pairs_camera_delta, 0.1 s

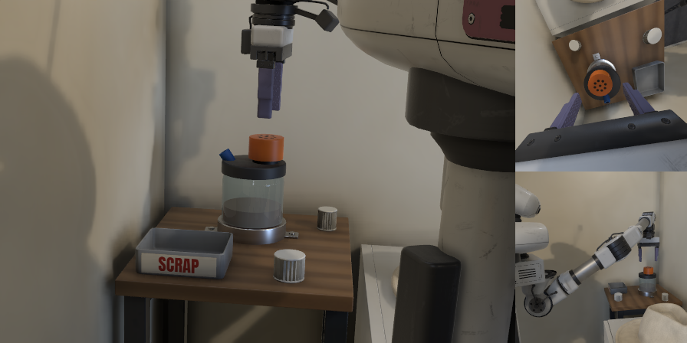R 18 -99 1180, -5 97 22, -17 21 -96, 76. Base. Camera 1221, 4 -97 -22

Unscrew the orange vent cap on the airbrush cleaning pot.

position x=+0 y=+4 z=+1 rotation rx=-0.1 ry=+0.6 rz=+0.1 grip=-1 | base forward=+0 left=+0 turn_left=+0.0
